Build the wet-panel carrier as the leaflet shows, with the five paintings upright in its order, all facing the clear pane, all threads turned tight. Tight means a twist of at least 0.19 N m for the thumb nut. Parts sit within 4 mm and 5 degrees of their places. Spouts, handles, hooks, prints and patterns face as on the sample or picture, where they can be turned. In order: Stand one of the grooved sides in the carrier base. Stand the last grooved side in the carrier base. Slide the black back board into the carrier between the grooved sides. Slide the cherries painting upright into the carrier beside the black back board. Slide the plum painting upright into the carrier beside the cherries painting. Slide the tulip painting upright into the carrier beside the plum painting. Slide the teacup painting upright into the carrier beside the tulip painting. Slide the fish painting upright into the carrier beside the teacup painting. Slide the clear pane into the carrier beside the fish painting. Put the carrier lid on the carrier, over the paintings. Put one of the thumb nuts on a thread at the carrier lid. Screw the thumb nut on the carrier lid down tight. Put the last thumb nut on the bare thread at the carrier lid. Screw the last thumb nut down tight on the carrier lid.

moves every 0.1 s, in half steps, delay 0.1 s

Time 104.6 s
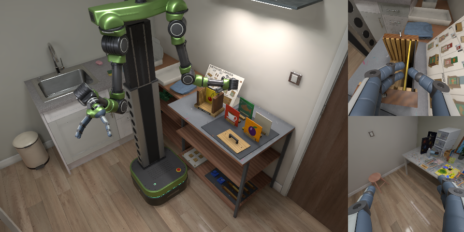C539 R398695457501550413400500499126t500425646i512574647m488574647e400730561 L579785681440564548567507574008t500513645i512488646m488488646e517732648

L502490501t500502501i500498501m500498501
L500484500t500502500m500498500
L499482502
L499484502t500501500i500499500
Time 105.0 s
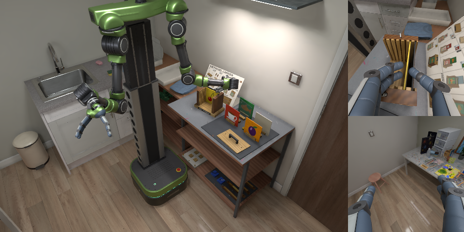C539 R398695457501550413400500499126t500425646i512574647m488574647e400730561 L579784680440564548567507574012t500515645i512486647m488486646e517732648

hold
hold
hold
hold
L499484502t500502500i500498500m500498500
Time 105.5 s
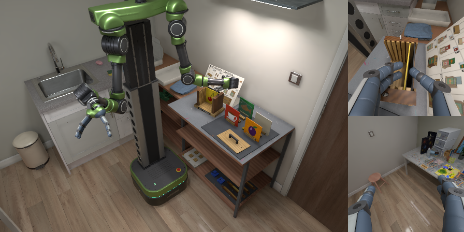C539 R398695457501550413400500499126t500425646i512574647m488574647e400730561 L580782680440564548567507574013t500516645i512485647m488485646e516732648

L499468502
L502450497i500498500
L508446486498502499500
L523458467495504497500
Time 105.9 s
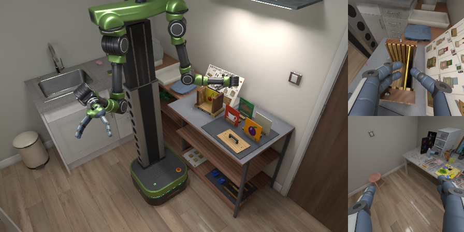C539 R398695457501550413400500499126t500425646i512574647m488574647e400730561 L580776680440564548567507574017t500518645i512483647m488484646e516732648

L538480448492508493500
L554502427489510491500
L566514411487512490500
L573522401485512489500
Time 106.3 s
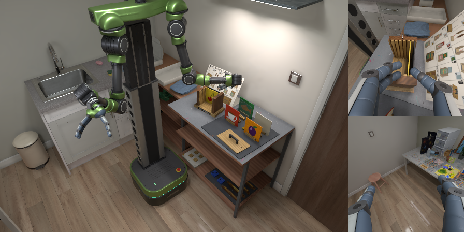C539 R398695457501550413400500499126t500425646i512574647m488574647e400730561 L588775669445569547571508570017t500518645i512483647m488484646e521731646

L575522398486512488500
L575524398486514488500
L574522399486514488500
L570522404486512488500
